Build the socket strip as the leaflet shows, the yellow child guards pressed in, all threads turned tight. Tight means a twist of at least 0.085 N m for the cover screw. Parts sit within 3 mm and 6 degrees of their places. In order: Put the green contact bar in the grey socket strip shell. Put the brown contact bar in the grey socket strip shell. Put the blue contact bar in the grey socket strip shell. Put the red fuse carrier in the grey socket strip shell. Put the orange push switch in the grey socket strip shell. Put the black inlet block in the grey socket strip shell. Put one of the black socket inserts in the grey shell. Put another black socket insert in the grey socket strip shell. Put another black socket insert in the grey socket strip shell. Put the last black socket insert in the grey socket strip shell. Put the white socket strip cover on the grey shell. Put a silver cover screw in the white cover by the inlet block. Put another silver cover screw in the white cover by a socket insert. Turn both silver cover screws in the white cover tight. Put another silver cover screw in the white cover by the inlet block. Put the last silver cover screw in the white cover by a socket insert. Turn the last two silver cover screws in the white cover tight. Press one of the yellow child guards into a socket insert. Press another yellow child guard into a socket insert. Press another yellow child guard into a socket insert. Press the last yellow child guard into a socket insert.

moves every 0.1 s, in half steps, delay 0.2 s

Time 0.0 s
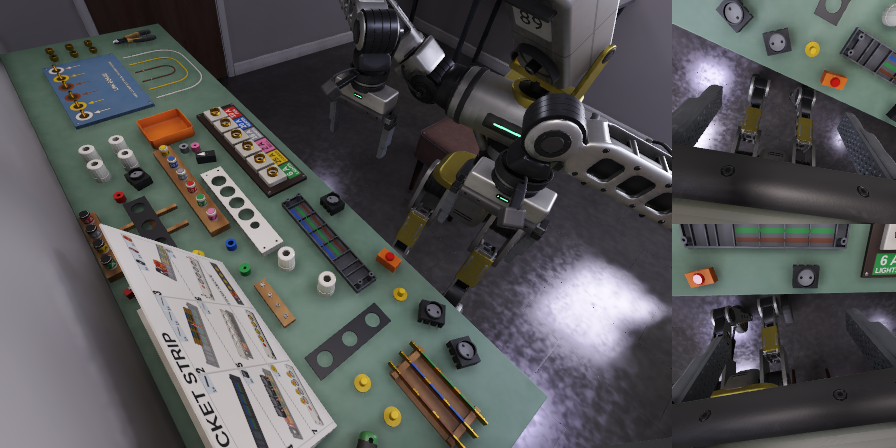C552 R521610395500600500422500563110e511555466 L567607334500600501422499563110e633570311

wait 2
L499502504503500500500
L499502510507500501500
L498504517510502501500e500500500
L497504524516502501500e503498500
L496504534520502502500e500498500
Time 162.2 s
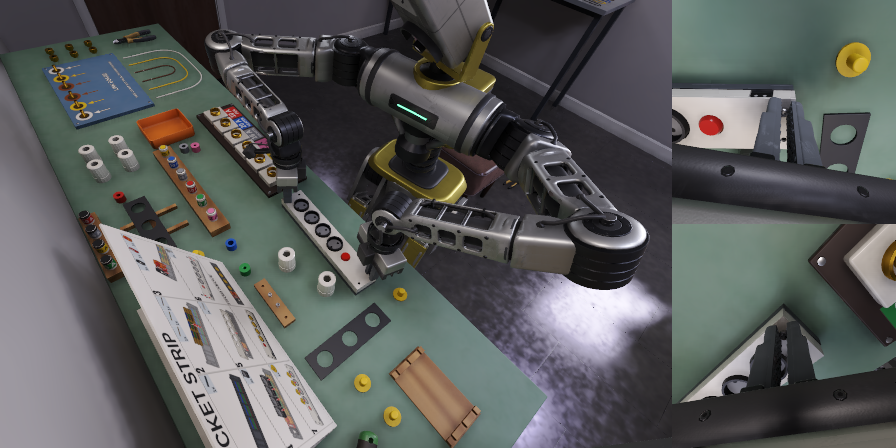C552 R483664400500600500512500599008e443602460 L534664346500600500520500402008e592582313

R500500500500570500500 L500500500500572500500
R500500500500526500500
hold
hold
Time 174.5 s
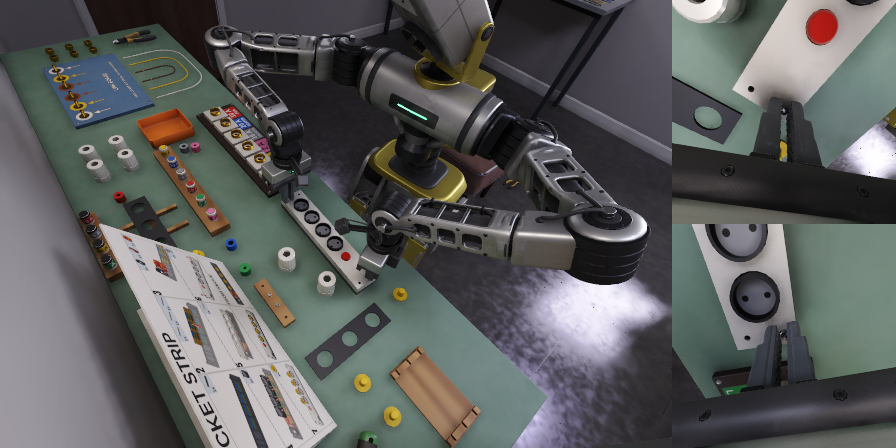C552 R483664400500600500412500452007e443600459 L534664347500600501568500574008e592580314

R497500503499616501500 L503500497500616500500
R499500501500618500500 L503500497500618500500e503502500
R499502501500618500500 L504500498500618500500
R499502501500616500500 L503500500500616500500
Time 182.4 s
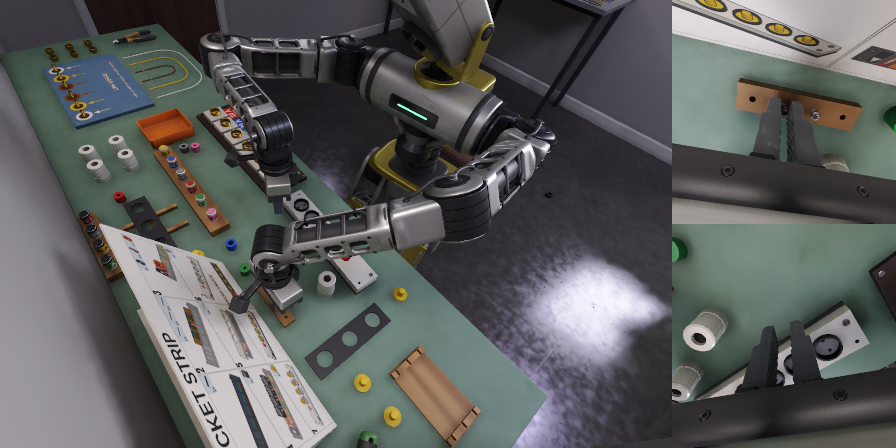C552 R480651379500600500470500595022e444596442 L484666328499600500437499578008e552585331

R499502463500422500500 L546430512501464499500
R500500462500420500500 L574456523500440500500e563428482
R500500462499422501500 L590478526500426500500e569430485
R500500462499422501500 L593490526501422499500e571452479
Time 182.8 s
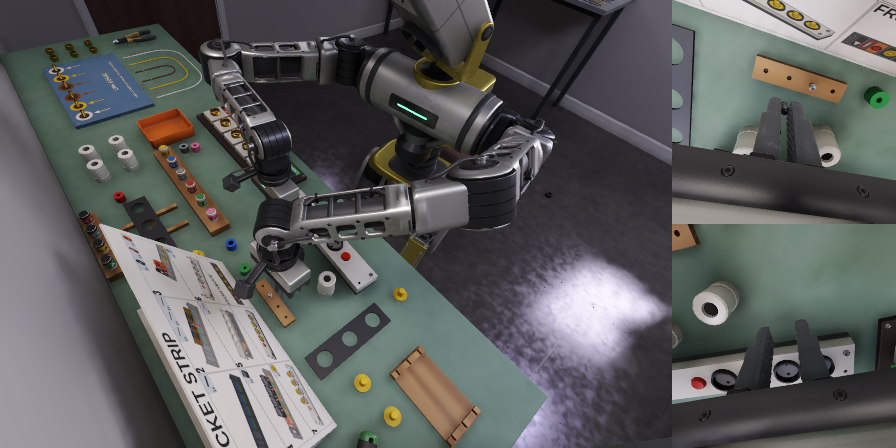C552 R479651372500600500425500566022e446597435 L490651330499600500424499564008e561572329

R500502462500422500500 L592498528501422499500e571466479
R500502462500420500500 L592504528500424500500e571478479
R499500463500420500500 L589510528500426500500e568494476
R499500463499422501500 L580514525500432500500e561502478
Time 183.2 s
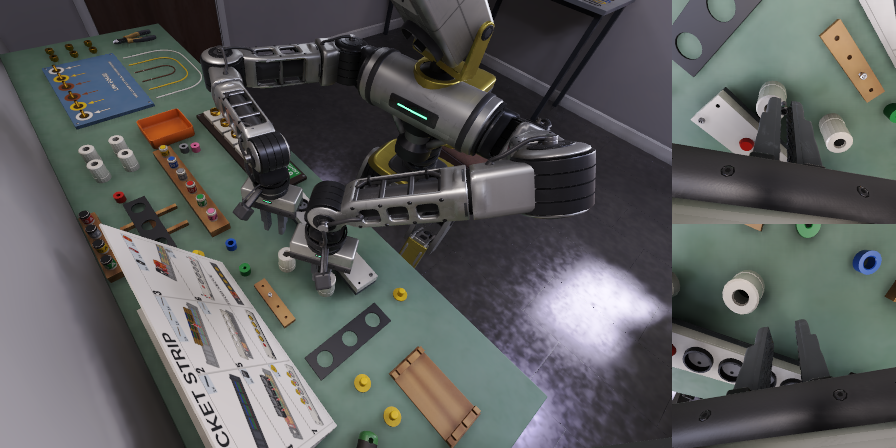C552 R479652364500600500401500514022e449598428 L510649336499600500401499513008e577563324

R500500462499422501500 L563526520501446499500e542512482
R500502462500420500500 L544534514501462499500e525520482
R499500460500420500500 L523538508500478500500e508522486
R499502463500422500500 L509534503e496518493
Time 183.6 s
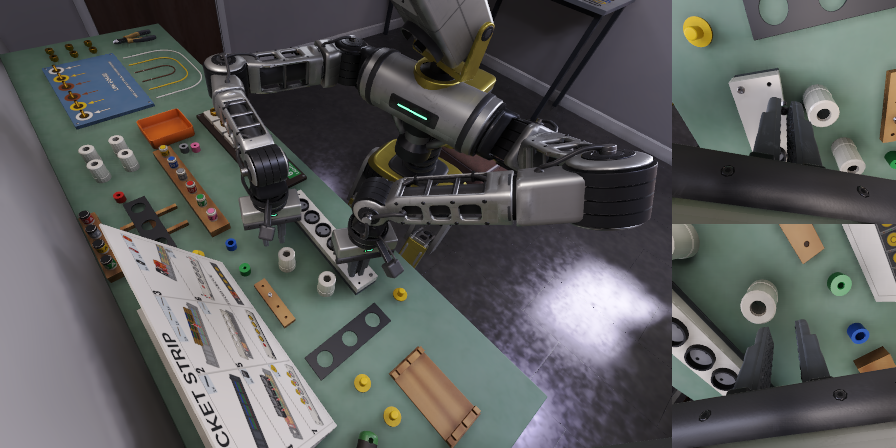C552 R479651356500600500410500457022e452598422 L526653341500600500405499469008e587565320

R499502463500422500500 L503522500500498500500e494510497
R499500463499422501500 L500508500
R500500462499420501500
R500502462500420500500
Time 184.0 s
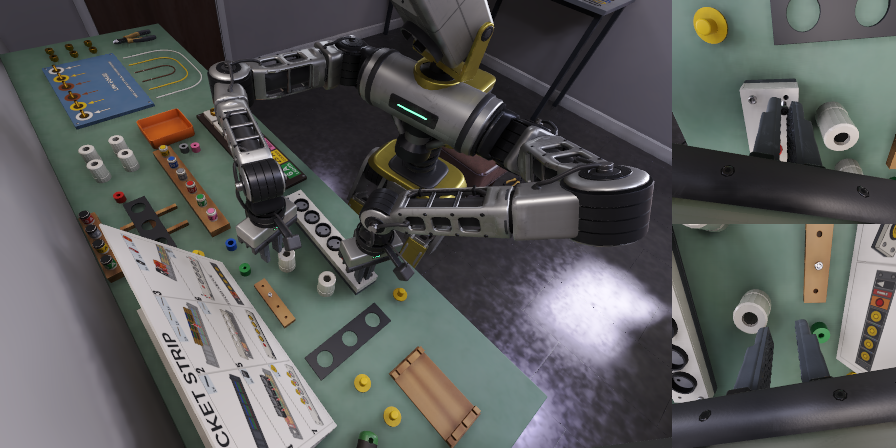C552 R479652347500600500448500414022e456598415 L528659342499600499407499462008e586568319

R500506462500422500500e526496467
R499514463500422500500
R499528466499428501500
R500542470499438501500
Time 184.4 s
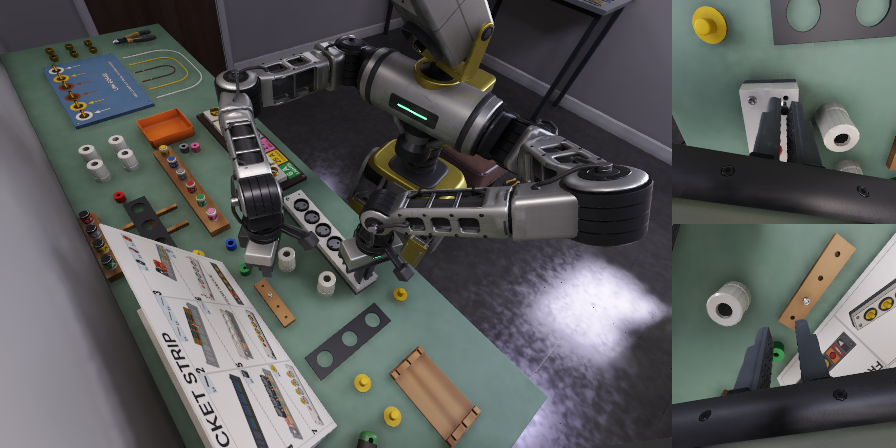C552 R479653339500600500504500400022e461598408 L528659342499600499407499462008e586568319

R499544483500462500500
R498538493500486500500
R500522500
hold
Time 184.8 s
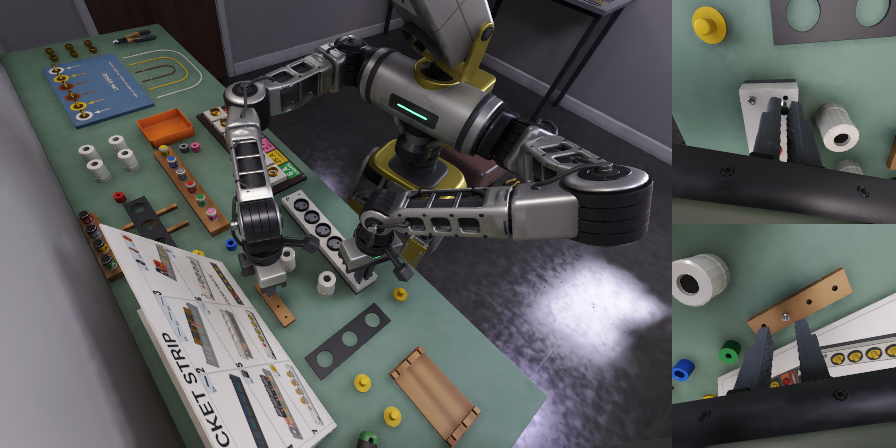C552 R479661334500600500540500408022e464603405 L528659342499600499407499462008e586568319

R500500500
hold
hold
L501504499501500499500
L500508497
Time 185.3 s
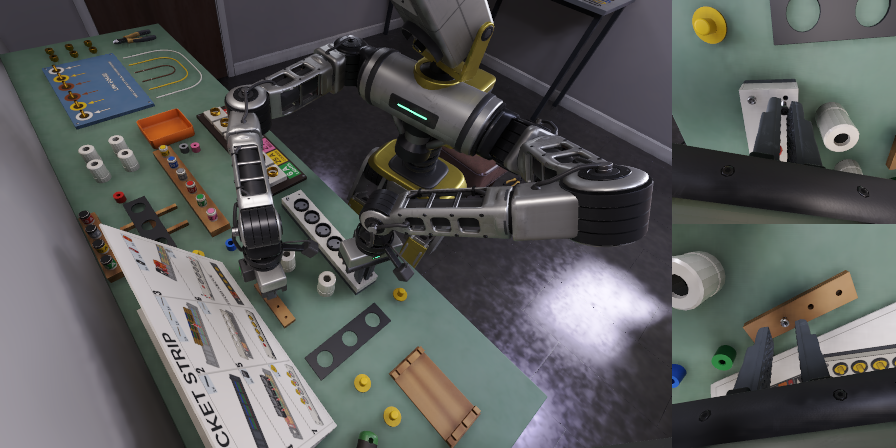C552 R479663334500600500540500408022e464604405 L528659342499600499407499462008e586568319

L500512497
L499512499
L500512500e497516494
L500510500e503520491
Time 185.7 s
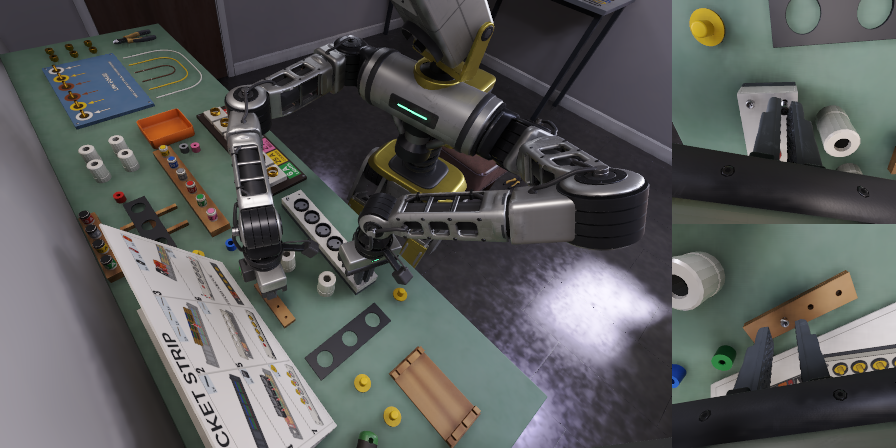C552 R479663334500600500540500408022e464604405 L528661341500600500407500462008e585569319

L500510500e503518491
L500510500e500514494
hold
R500500500 L500500500
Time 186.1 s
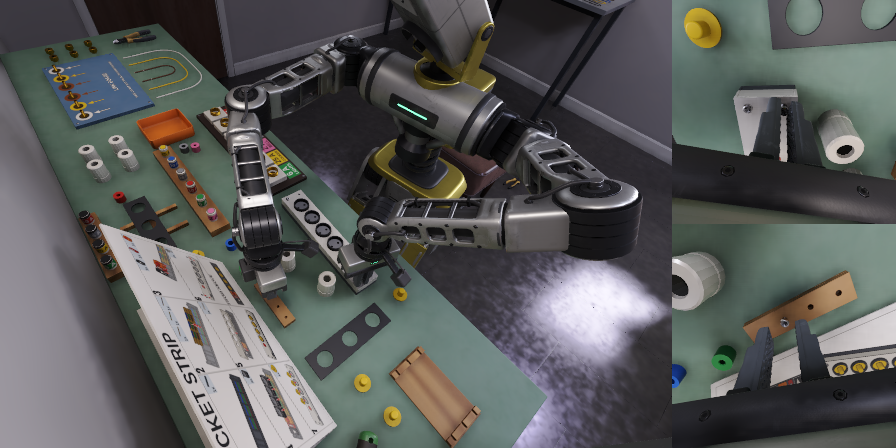C552 R479663334500600500540500408022e464603405 L528663341500600500407500462008e586573317

hold
hold
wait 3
R500512500
R501524499
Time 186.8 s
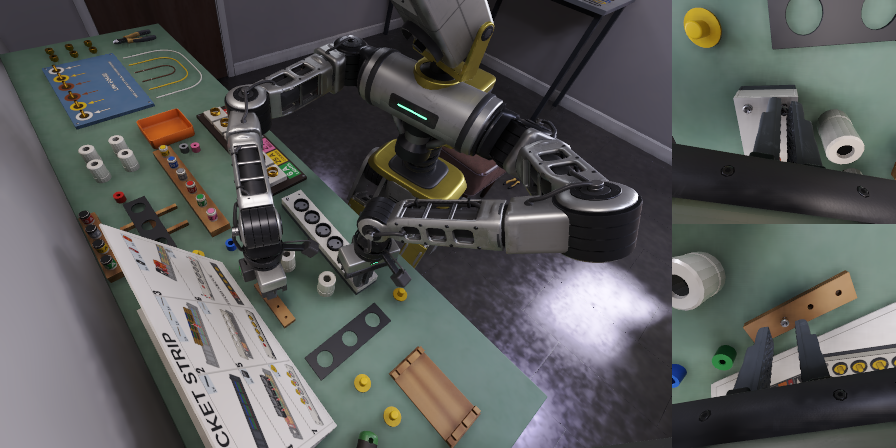C552 R479663334500600500540500408022e464603405 L528663341500600500407500462008e586573317

R501530499
R500524500
R499516501
hold
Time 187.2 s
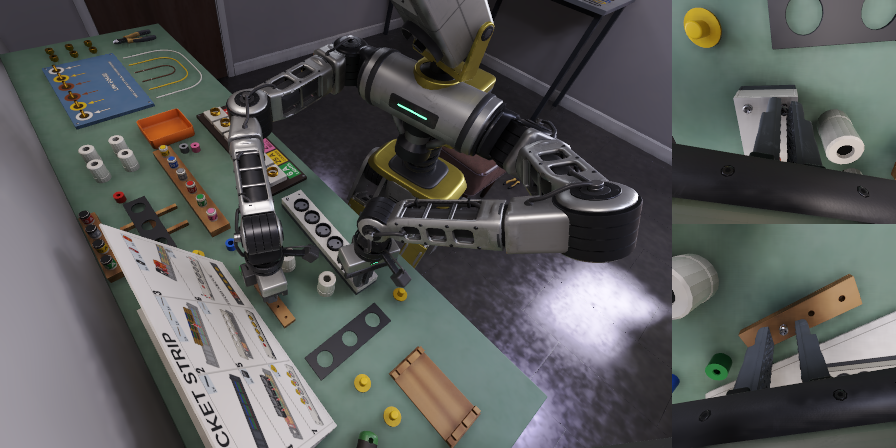C552 R479668334500600500540500408022e465606405 L528663341500600500407500462008e586573317

hold
R500498500500500500478
hold
hold
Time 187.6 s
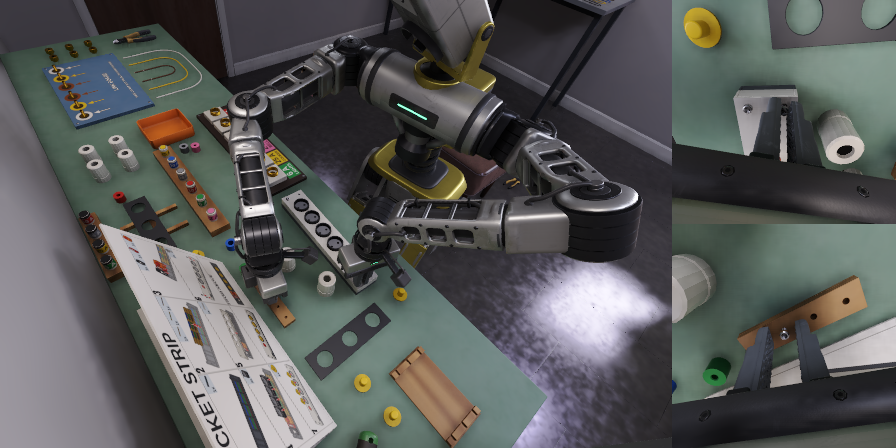C552 R479669334500600500540500408017e465607405 L528663341500600500407500462008e586573317

hold
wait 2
R500482500
R500460500
R500436503500498500500
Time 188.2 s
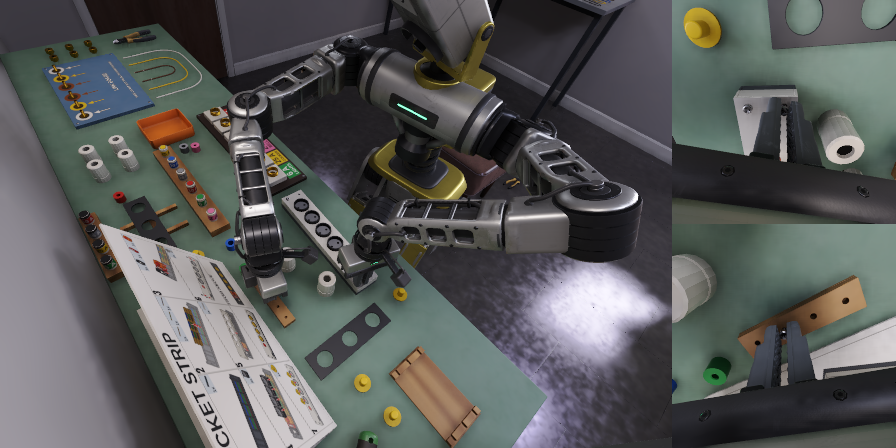C552 R479667334500600500540500408007e465606405 L528663341500600500407500462008e586573317

R502422510500494500500
R507430539500480500500e469462531
R513450575500462500500e451472558
R515474601501450499500e445484574
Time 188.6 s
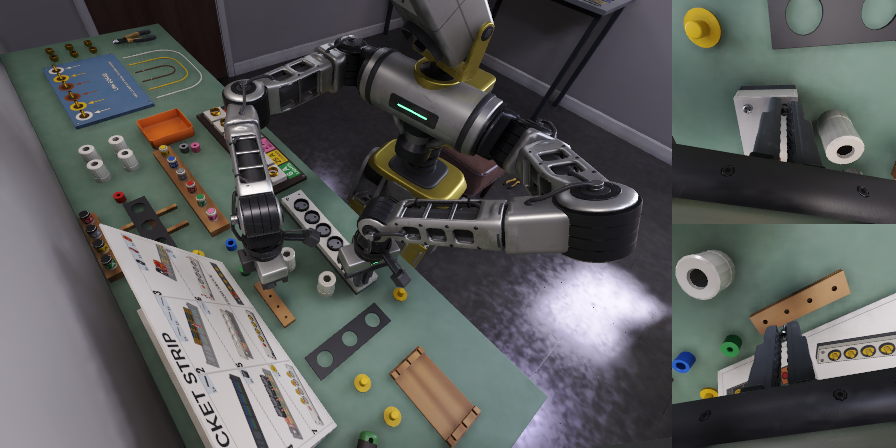C552 R480652338500600500546500411007e461599408 L528663341500600500407500462008e586573317

R517488611503444500500
R518496613503442500500
R520500614501442499500
R520502617501442499500
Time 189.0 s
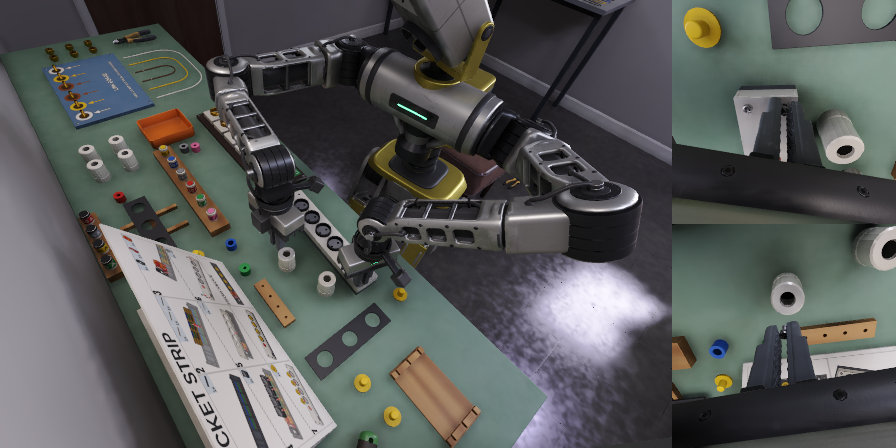C552 R483648360499600499577500436007e450597425 L528663341500600500407500462008e586573317

R518502615503440500500
R520504614503440500500
R520506611503444500500e485498581
R516510597501450499500
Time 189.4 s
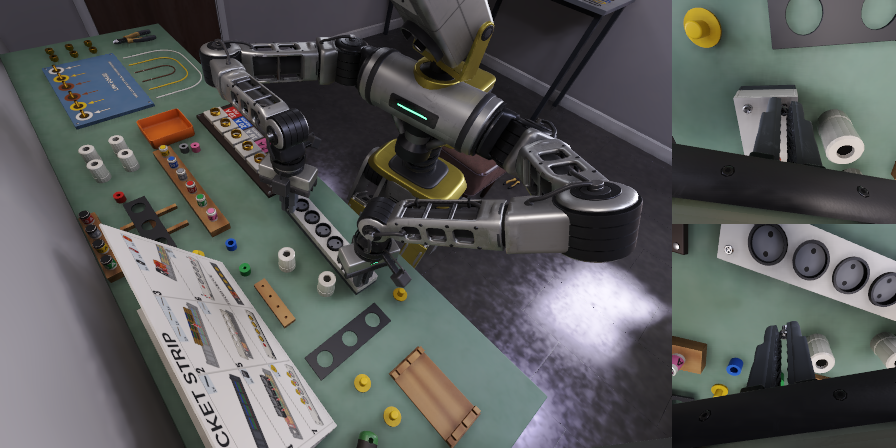C552 R487649384499600500597501475007e444598443 L528663341500600500407500462008e586573317

R514518579501458499500
R511530559501470499500
R507536542501478499500
R504536523
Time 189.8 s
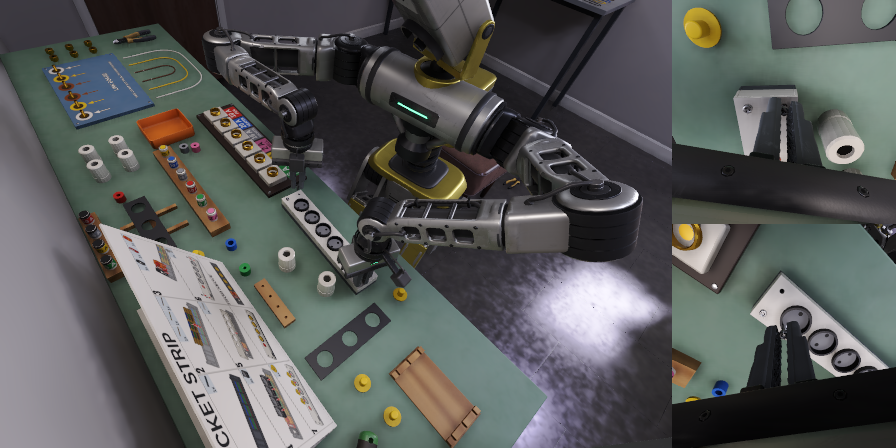C552 R490652402500600500600500505007e443599457 L528663341500600500407500462008e586572317

R502532507500496500500
R500520500
R500506500
hold
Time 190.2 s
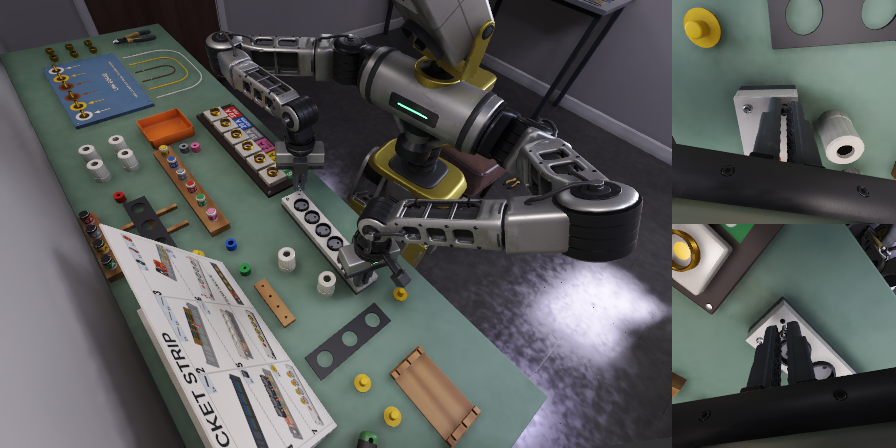C552 R491659405500600500599500511007e443603459 L528663341500600500407500462008e586572317

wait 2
R497504500
R497508500
R497512500
R499512499
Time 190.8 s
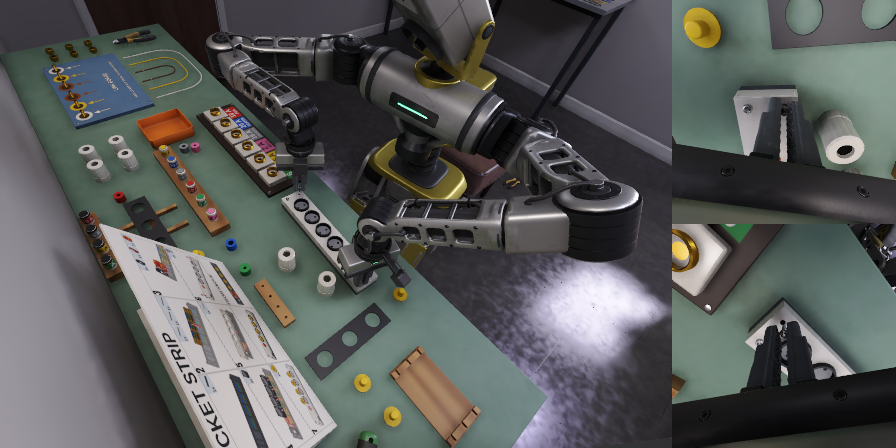C552 R490659405500600500599500511007e443603460 L528663341500600500407500462008e586572317

R500512500
R501512499
R500512500
R500510500500500500500
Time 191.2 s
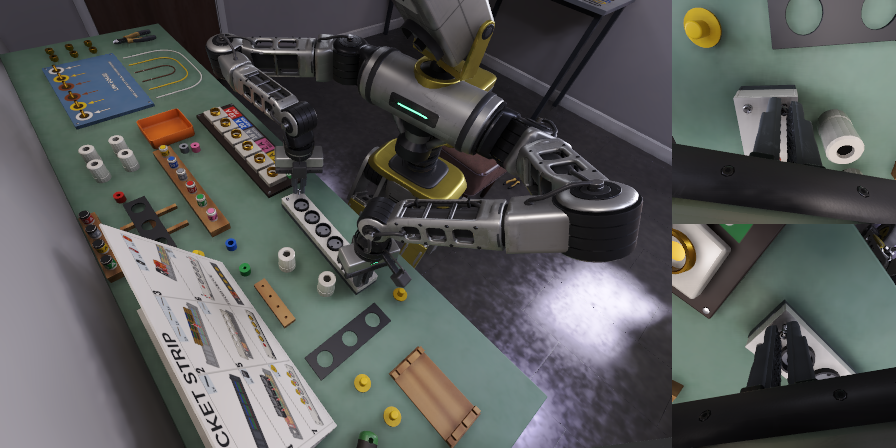C552 R490662405500600500599500511007e443604460 L528663341500600500407500462008e586572317

hold
hold
R501504499500550500500 L500500500500550500500
R501504499500600500500 L500500500500598500500
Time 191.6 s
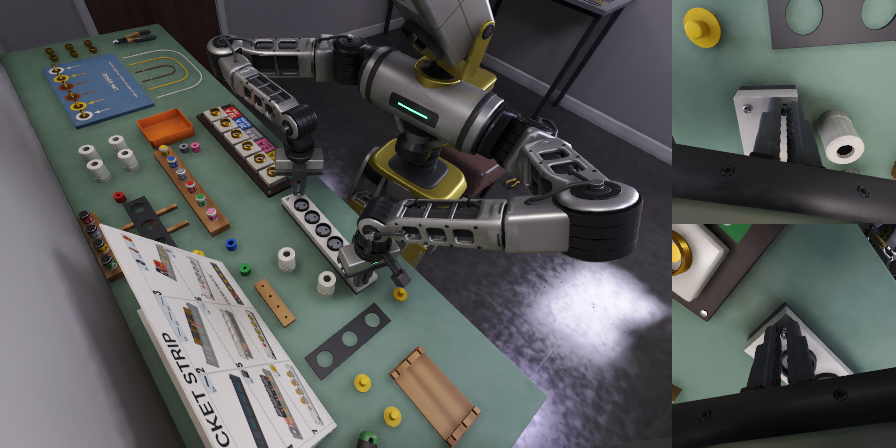C552 R490663405500600500599500511007e443605460 L528663341500600500407500462008e586572317

R501504499500620500500e500504500 L500500500500618500500e507514496
R501504499500622500500 L500500500500620500500
R501504499500622500500 L500500500500620500500
R500504500500622500500 L500500500501620499500e504510496
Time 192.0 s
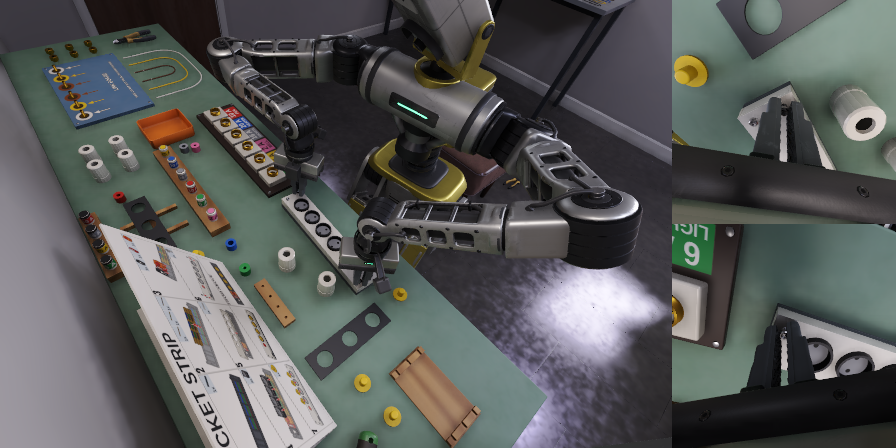C552 R490663405500600500584500445007e443606460 L527663341500600500404500530008e587576316

R500504500500622500500 L500500500500620500500
R500504500500622500500 L501500499499620499500
R500504500500622500500e500504500 L501500499499620499500e504506496
R500504500499622501500 L501500499500618500500
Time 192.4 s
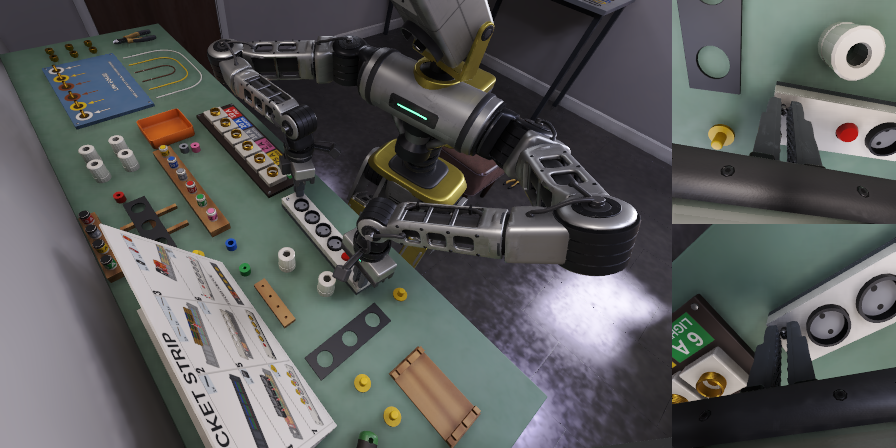C552 R490663405500600500510500401007e443608460 L527663341500600500463499593008e588579315

R500504500499622501500 L501500499500618500500e501506499
R500504500500622500500 L501500499499620499500
R500504500499622499500 L500500497499620499500
R500504500500622500500 L501500496500620500500e501508499
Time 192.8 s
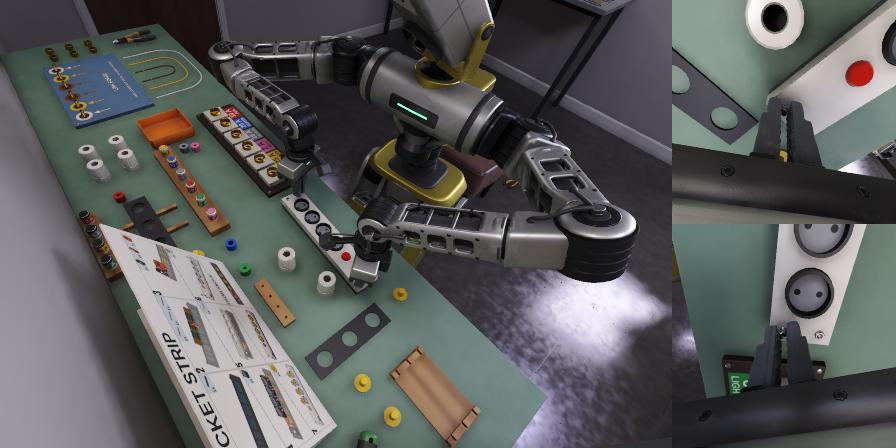C552 R490663405499600500429500430007e444609460 L527663341500600501548499588008e588580314

R500504500500622500500 L501500496499620501500
R500504500500622500500e501504501 L500500497499620501500e503506500
R500504500499622499500 L500500497497620500500
R500504500499624499500 L498500496499620501500e500502500
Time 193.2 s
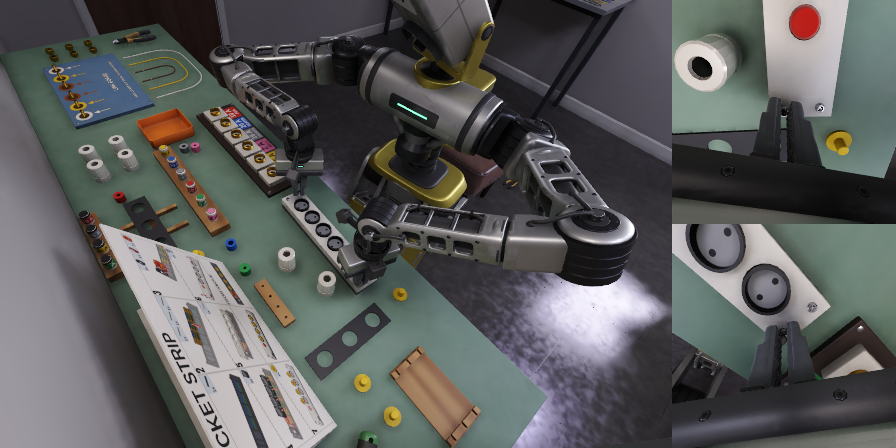C552 R490663405499600500401499511007e444611460 L528663342500600501598500518008e589582313

R500504500500624500500 L498500496500620500500
R500504500500622500500 L498500496500618500500
R500504500499622499500 L500500497499618501500e500506500
R500504500499622499500 L499500499499620501500
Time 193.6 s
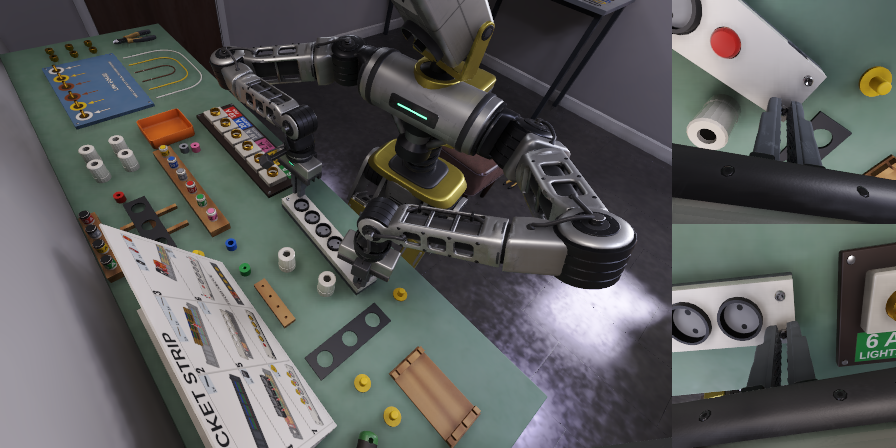C552 R490663405499600500447500585007e444612460 L528663341500600501576500435008e589584313

R500504500500622500500e500504500 L499500499500620500500
R500504500500614500500 L499500499500612500500
R500504500500572500500 L499500499500572500500
R500502500500528500500
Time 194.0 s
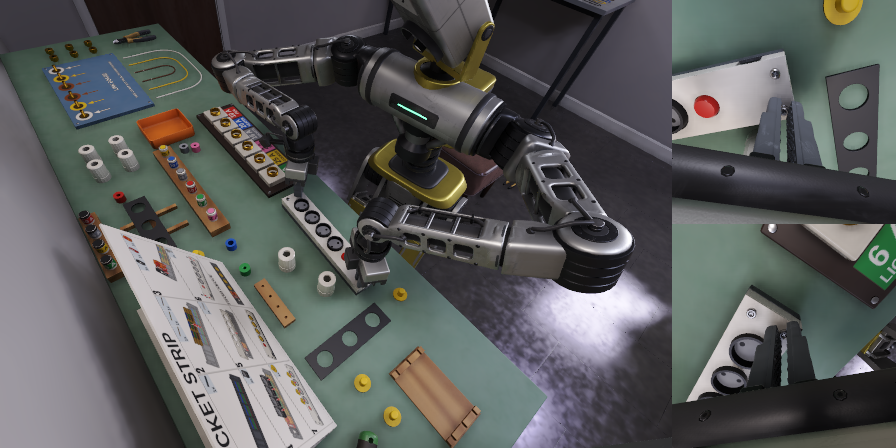C552 R490663405499600500532500595007e444614461 L528663341500600500498500400008e590585313

hold
hold
R500504500500500500510 L497500500500500500510
R500504500500500500505 L497500500500500500505
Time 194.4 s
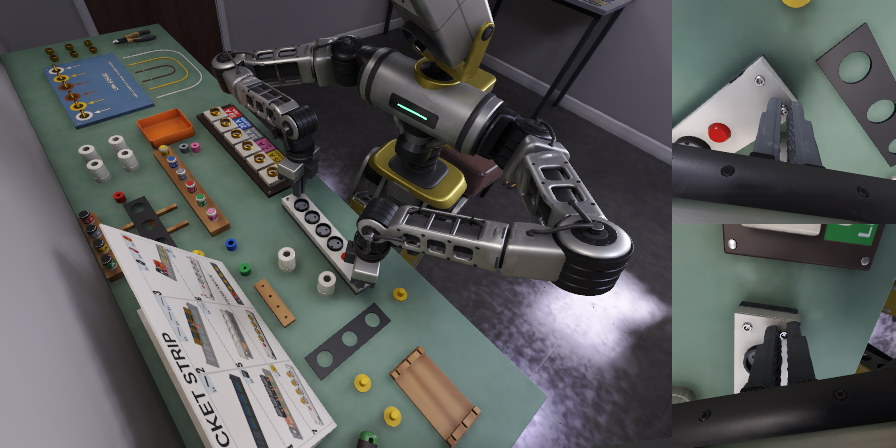C552 R490663405500600500552500585007e444614460 L528663341500600500477500403008e590586313

hold
hold
R500498500500492500500 L501500501500492500500e499492501
R500498500500452500500 L501500501500450500500e499492501
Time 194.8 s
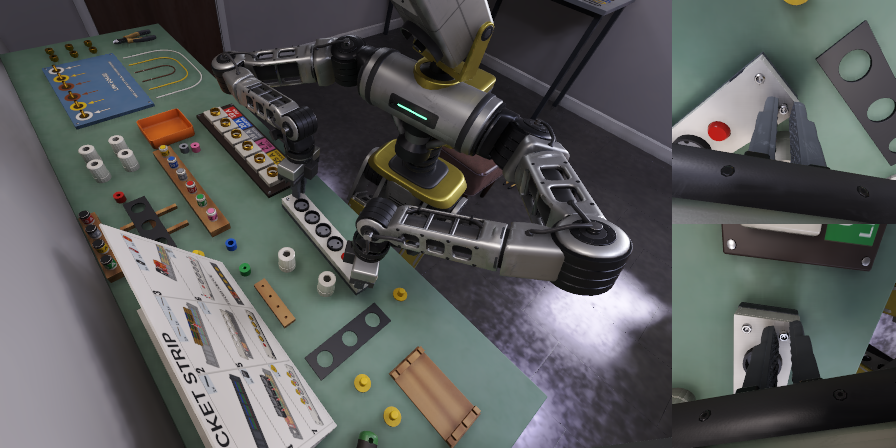C552 R490664405500600500552500585012e444614461 L527663341500600500477500403013e589586313

R500500500500406500500 L501500499500406500500
R500500500500384500500 L501502499500386500500e499496501
R500500500500382500500 L500500500500382500500
R500500500500380500500 L499500501500380500500e499492501
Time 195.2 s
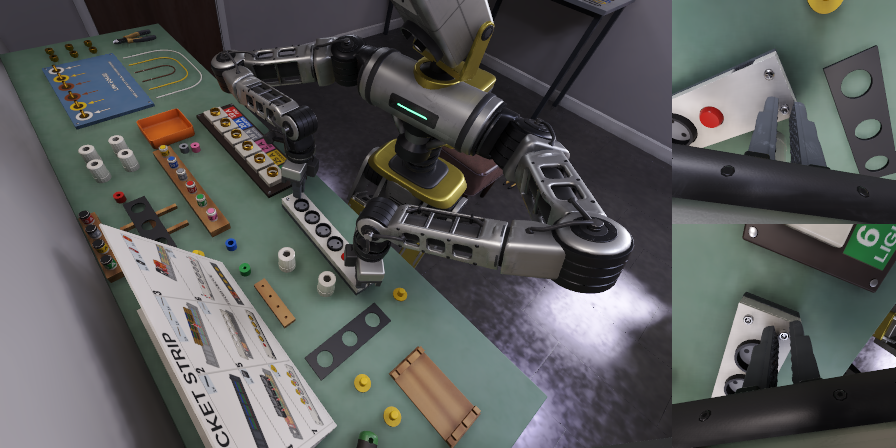C552 R490664405500600500508500600012e444613461 L528663341500600500523500403013e589584313

R500500500500380500500 L500500500500380500500
R500500500501380501500 L500500500500380500500e497490503
R500500500501380501500 L500500500500380500500
R500500500501380499500e497486500 L500500500500380500500
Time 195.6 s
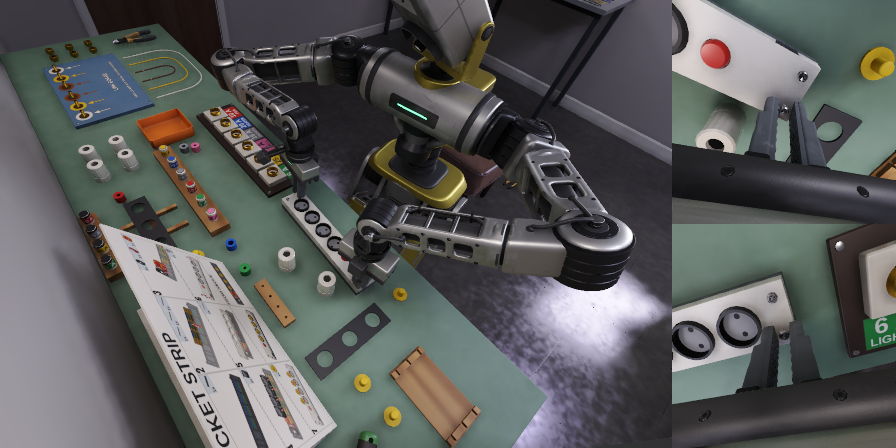C552 R490664405500600500428500570012e444612461 L527663341500600501590500456013e589583313

R500500500501380499500 L500500500500380500500
R500500500500380500500 L500500500500380500500e493490504
R500500500500380500500 L500500500500380500500
R500500500500380500500 L500500500500380500500
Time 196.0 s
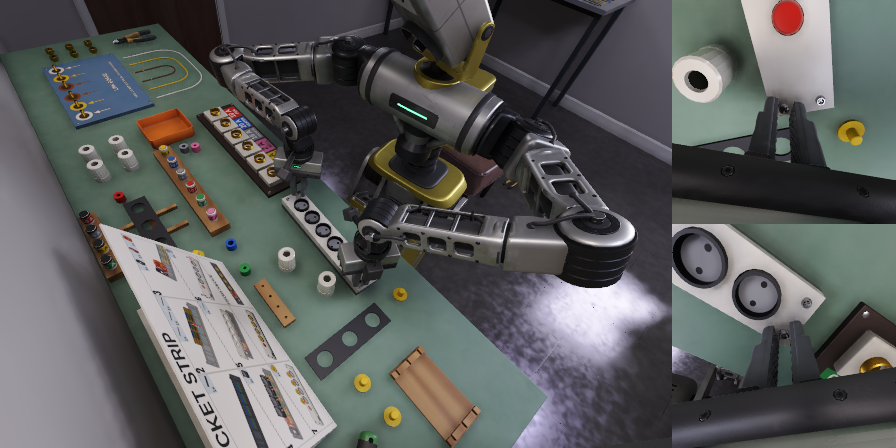C552 R490664405500600500401500488012e444610460 L527663341500600500591500542013e589581314

R500500500500380500500 L500500500500380500500e497490503
R500500500500380500500 L500500500500380500500
R500500500499380501500e497488497 L500500500500380500500e497486503
R500500500499380501500 L500500500500380500500
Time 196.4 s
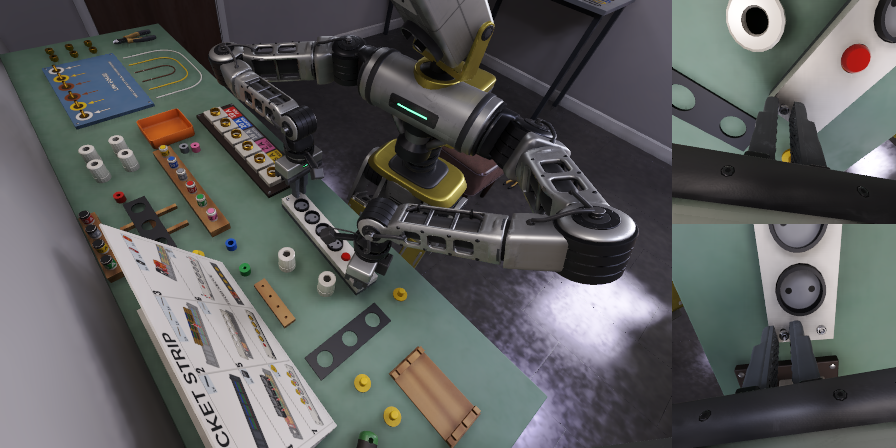C552 R490664405500600500447500415012e444609460 L527663341500600500524500597013e588579314

R500500500500380500500 L500500500500380500500
R500500500501382501500 L500500500500380500500e497490503
R500500500500382500500 L500500500501382501500
R500500500500380500500 L500500500501382501500e497486506
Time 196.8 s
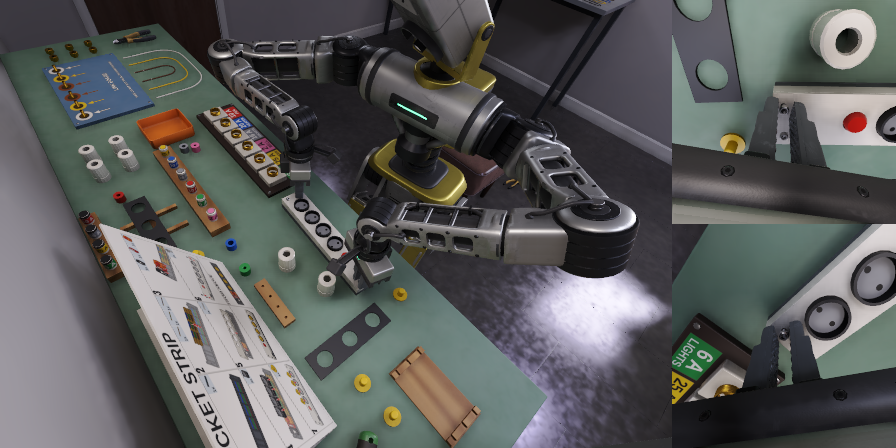C552 R490664405500600500532500405012e443607460 L528663341500600500440500580013e587577315

R500500500500380500500 L501500499500380500500
R500500500500380500500 L500500500500380500500
R500500500500380500500e499488499 L500500500500380500500e495484506
R500500500500380500500 L500500500500380500500
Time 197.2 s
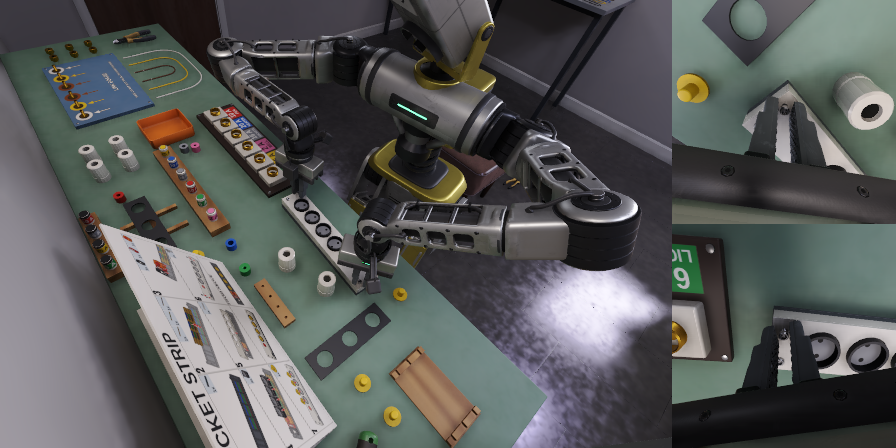C552 R490664405500600500594500465012e443606460 L527663341500600500400500504013e587575316

R500500500500388500487 L500500500500388500487
R500500500500430500500 L500500500500430500500
R500500500500474500500 L500500500500474500500
hold
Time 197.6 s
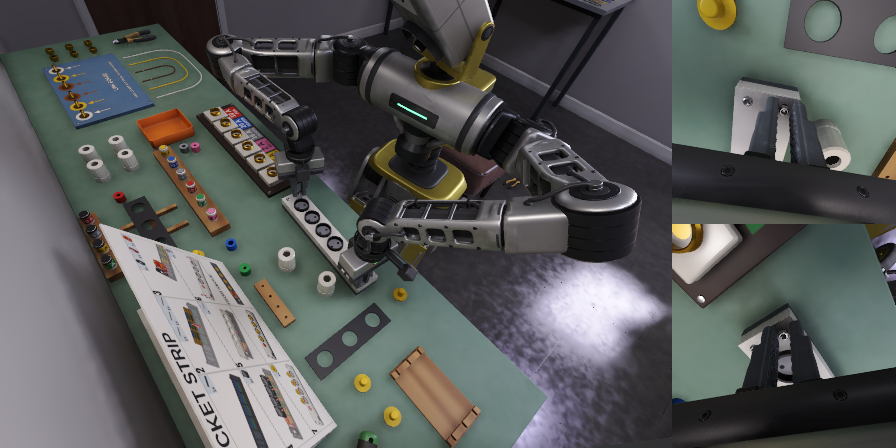C552 R490664405500600500590500545008e443604460 L528663341500600500429500430008e585573317

R500500500500508500500 L500500500500508500500e499494501
R500500500500550500500 L500500500500550500500e501500499
R500500500500594500500 L500500500500594500500
R500500500500616500500 L500500500500616500500
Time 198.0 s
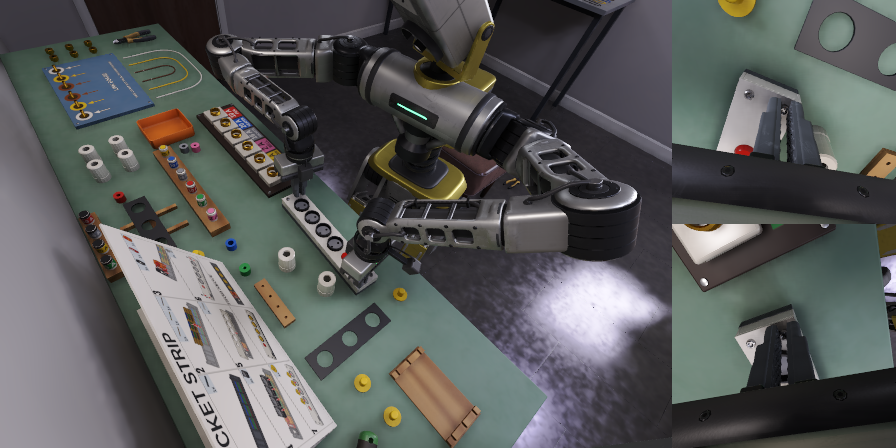C552 R490664405500600500590500543007e443604460 L528663341500600500428500431008e585572317

R500500500500620500500 L500500500500620500500e504512496
R500500500500620500500e500504500 L500500500500620500500
R500500500500620500500 L500500500500620500500
R500500500500620500500 L501500501500620500500
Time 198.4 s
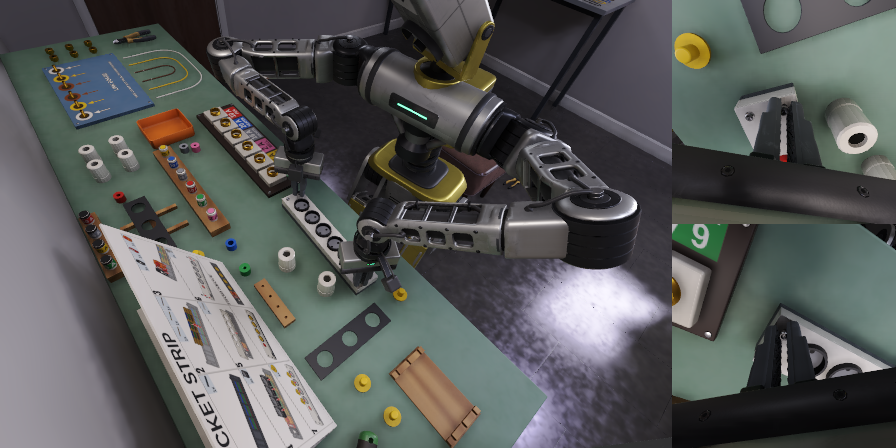C552 R490664405500600500592500461007e443606460 L527663341500600500400500508008e586575316

R500500500500620500500 L501500501500620500500e504510496
R500500500500620500500 L500500500500620500500
R500500500500620500500e500502500 L500500500500620500500
R500500500500622500500 L500500500500620500500e501508499
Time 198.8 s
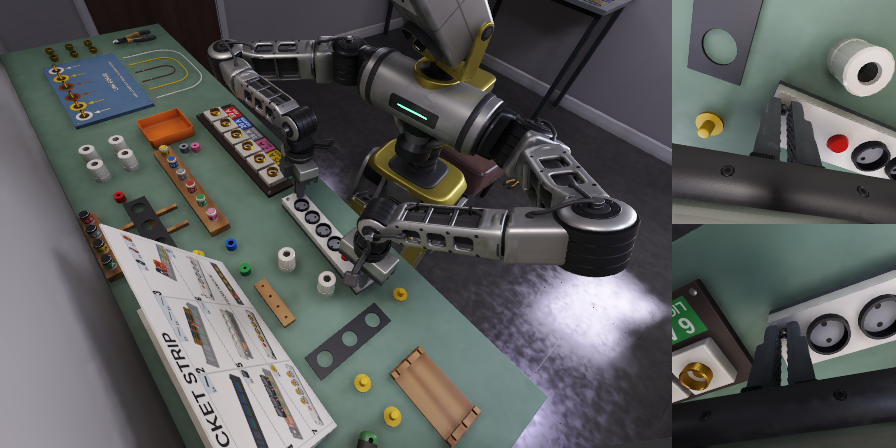C552 R490664405500600500528500404007e443608460 L527663341500600500443500582008e588578315

R500500500499622501500 L501500499500620500500
R500500500499620501500 L501500499500622500500
R500500500500620500500 L501500499499622499500e503506497
R500500500500620500500 L500500500499620499500
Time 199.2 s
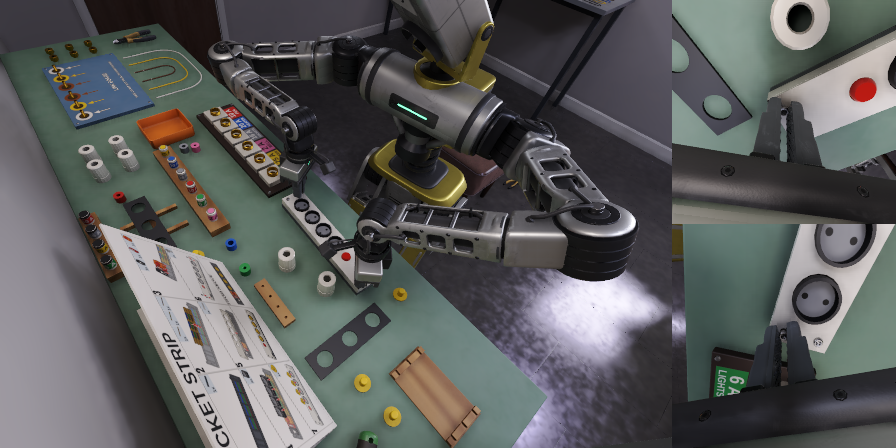C552 R490664405500600500443500418007e444609460 L527663341500600501529499596008e589581314

R500500500500620500500 L499500499500620500500e501504499
R500500500500620500500 L500500497500620500500
R500500500500620500500e499504504 L500500497499620501500
R500500500500620500500 L501500499499620501500
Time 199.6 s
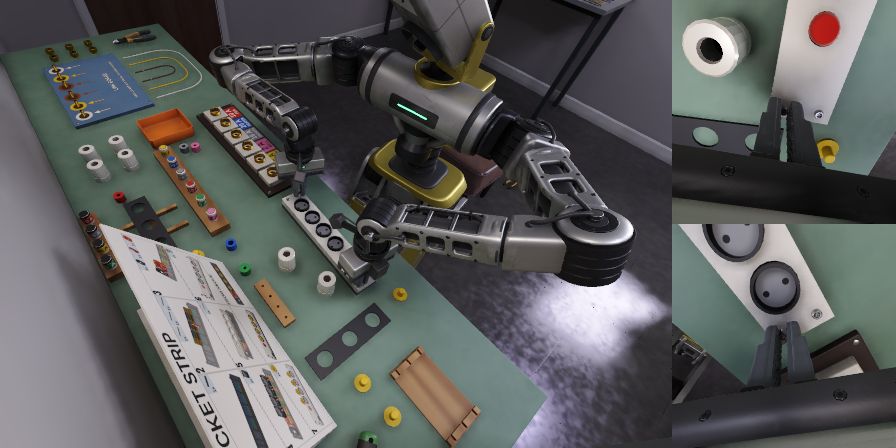C552 R490664405500600500400500493007e444611460 L528663341500600501593500538008e589582314

R500500500499620501500 L500500500500620500500e501502499
R500500500499620501500 L500500500500620500500
R500500500500622500500 L500500500500620500500
R500500500500622500500e500504503 L500500500500620500500e503502500
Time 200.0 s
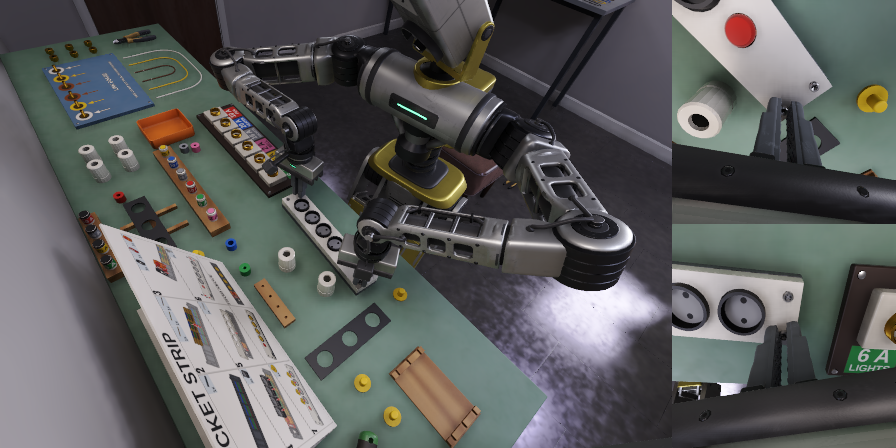C552 R490664405500600500432500573007e444612460 L528663341500600501588500452008e589583313

R500500500500620500500 L500500500500620500500
R500500500500620500500 L500500500500622500500
R500500500499612501500 L500500500500614500500e501504499
R500500500499570501500 L499500501500570500500
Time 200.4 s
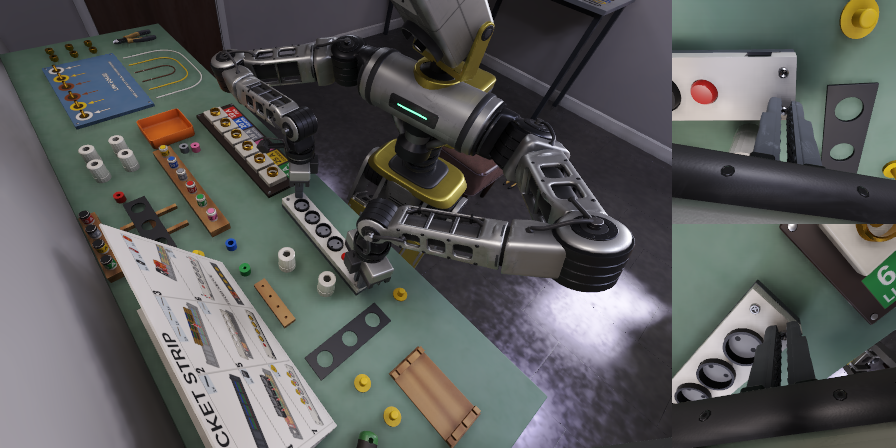C552 R490664405500600501514499599007e444614460 L528663341500600500518500402008e589585313

R500500500500526500500 L499500501500526500500
hold
hold
R500500500500500500510 L499500501501498501510
